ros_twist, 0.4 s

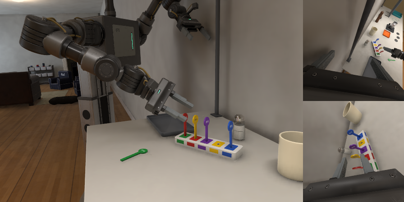R 630 -446 115, 81 24 -53, -21 -74 -64, 41. L 565 -26 360, 66 -38 -65, -48 -88 2, 110. Camera 849 -1117 315, -44 87 -22, 90 44 -5

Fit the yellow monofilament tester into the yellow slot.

right_twist: {linear: {x: 0.049, y: 0.013, z: -0.039}, angular: {x: 0.00, y: 0.00, z: 0.00}}
right_gripper: {position: 0.041}
left_twist: {linear: {x: 0.000, y: 0.000, z: 0.000}, angular: {x: 0.00, y: 0.00, z: 0.00}}
left_gripper: {position: 0.110}
